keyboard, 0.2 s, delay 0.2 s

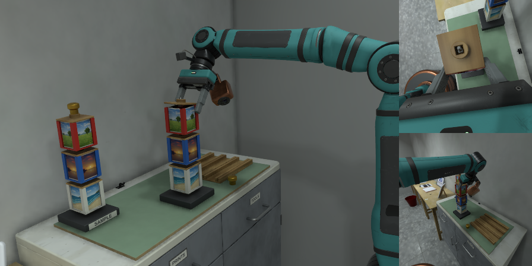R -49 225 1147, -34 82 -46, -81 0 59, 71. Camera 520, -1 26 97, 100 6 0

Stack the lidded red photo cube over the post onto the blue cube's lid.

> z15
